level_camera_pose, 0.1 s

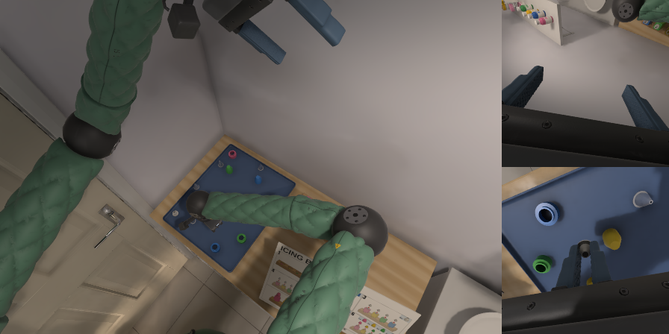R -219 1083 362, 0 100 0, -73 0 68, 14. L 47 256 322, 72 67 -18, -48 68 55, 110. Base. Camera 1169, -5 87 49, 100 6 0
R445771341500600500427500568014 L512564331572567482452568555110 B500500500

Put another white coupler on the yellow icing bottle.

R459767341501600500427500568000 L512564330572567482452568555110
